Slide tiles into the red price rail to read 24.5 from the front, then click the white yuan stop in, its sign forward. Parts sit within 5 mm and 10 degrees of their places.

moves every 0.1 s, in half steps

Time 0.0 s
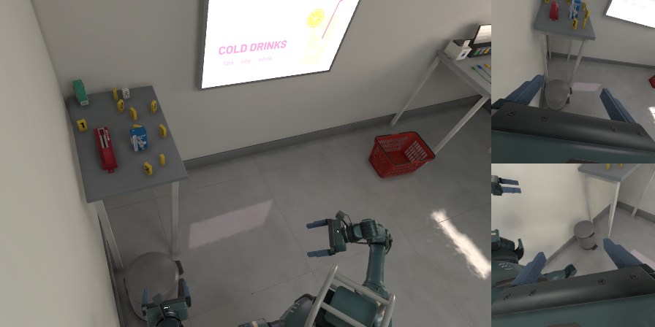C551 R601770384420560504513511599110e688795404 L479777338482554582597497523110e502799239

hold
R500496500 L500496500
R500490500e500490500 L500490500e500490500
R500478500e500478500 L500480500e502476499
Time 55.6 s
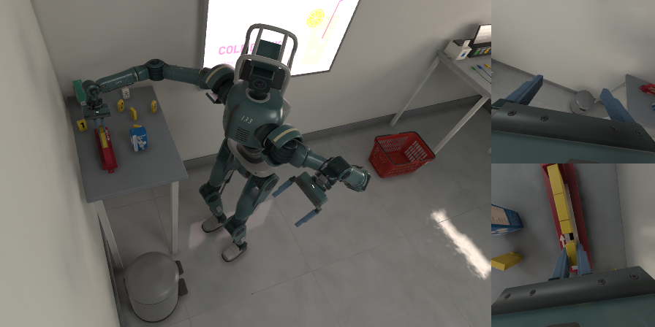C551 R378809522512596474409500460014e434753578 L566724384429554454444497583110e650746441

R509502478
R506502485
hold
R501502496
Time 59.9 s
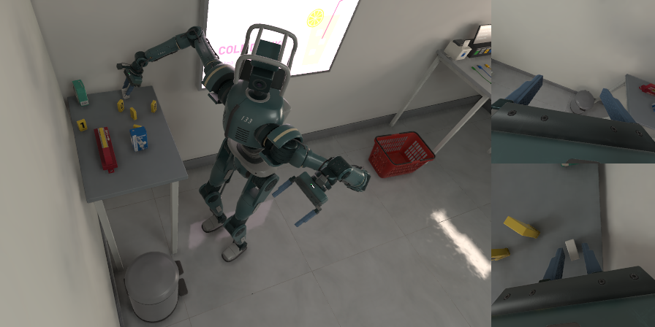C551 R387815605459590485447490584034e476733628 L566724384429554454444497583110e650746441

R496512499
hold
hold
R500500500500500500466
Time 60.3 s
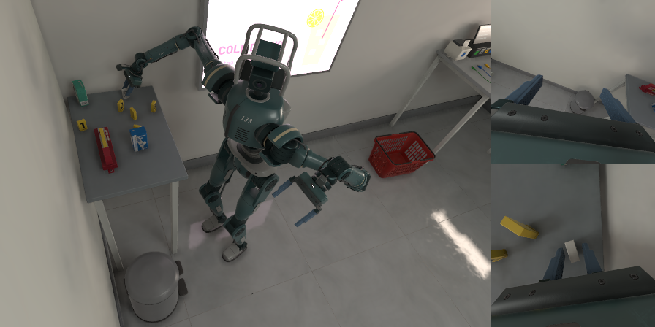C551 R387816605459590485447489584033e475734627 L566724384429554454444497583110e650746441

hold
hold
hold
hold
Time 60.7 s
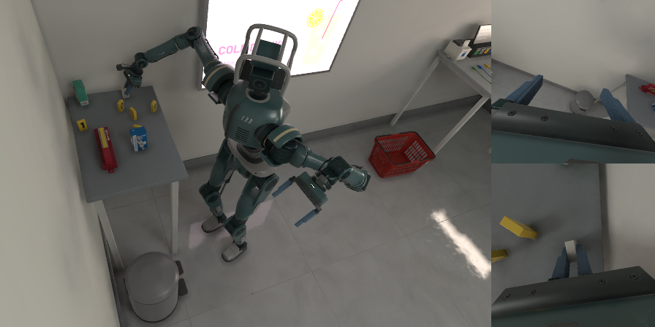C551 R387816605459590485447489584014e475734627 L566724384429554454444497583110e650746441

hold
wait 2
R501474498500496500500
R500446494500488500500e519498508
R495428474498474499500e513502506
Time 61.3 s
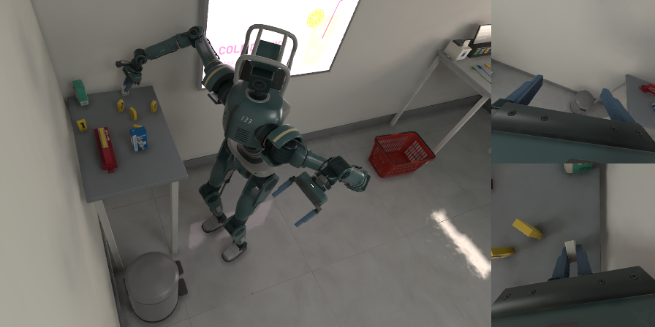C551 R387809604460590483442490581014e477733628 L566724384429554454444497583110e650746440

R490426449498462499500e494508498
R483444418497452497500e469514487
R483470397497444495500e449526476
R481484388497438495500
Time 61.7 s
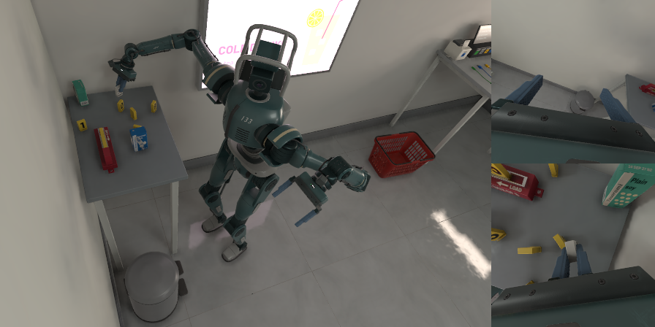C551 R383799585471590468416493554014e472737626 L566724384429554454444497583110e650746440

R481492388499438496500
R482496386499436496500
R483500389499436496500
R483502389499436496500
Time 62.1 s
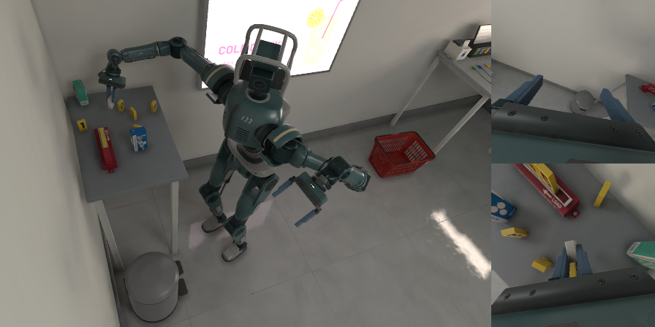C551 R380798561493590458401496509014e455743614 L566724384429554454444497583110e650746440

R482504390499438496500
R482506392501444496500
R485508397501450496500
R487512411501460498500
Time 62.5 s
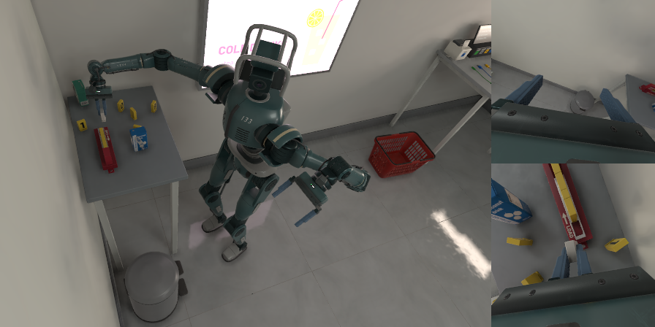C551 R376799539513590459405499469014e440748593 L566724384429554454444497583110e650746440

R489518426500470500500
R496528451502484501500
R501534475
R502524492
